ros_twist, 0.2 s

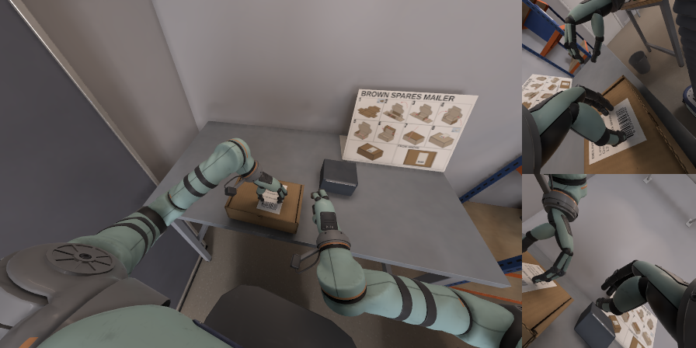R 408 7 158, 71 23 -67, 64 21 74, 14, tips 12 26 104, 18 53 106, 4 52 105. L 412 137 97, 1 0 -100, -30 96 0, 40, tips 13 -13 105, 18 -66 105, 4 -67 105. Base. Head 22 43. Camera 122 32 569, 60 28 -75, 38 -93 -4

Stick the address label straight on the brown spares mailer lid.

right_twist: {linear: {x: 0.096, y: -0.133, z: 0.079}, angular: {x: -0.07, y: 0.17, z: 0.19}}
right_gripper: {position: 0.015}
right_thumb: {thumb_x: 0.000, thumb_y: 0.000, thumb_z: 0.000}
right_index: {index_x: 0.000, index_y: 0.000, index_z: 0.000}
right_middle: {middle_x: 0.000, middle_y: 0.000, middle_z: 0.000}
left_twist: {linear: {x: -0.036, y: -0.007, z: -0.037}, angular: {x: 0.00, y: 0.00, z: 0.00}}
left_gripper: {position: 0.040}
left_thumb: {thumb_x: 0.000, thumb_y: 0.000, thumb_z: 0.000}
left_index: {index_x: 0.000, index_y: 0.000, index_z: 0.000}
left_middle: {middle_x: 0.000, middle_y: 0.000, middle_z: 0.000}
cmd_vel: {linear: {x: 0.000, y: 0.000}, angular: {z: 0.00}}
head: {pan: 0.00, tilt: 0.00}
